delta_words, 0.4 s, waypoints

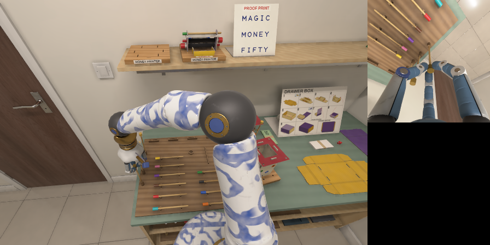R -201 577 358, -6 100 6, -95 -4 -30, 12, tips 0 -10 148, 14 8 147, -13 7 147. Base. Head -2 43. Camera 1564, 0 68 73, 100 0 0

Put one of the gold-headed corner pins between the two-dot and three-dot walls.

R right 0 tipaway 0 close 6t500519488i476487484m524487483 B500500500
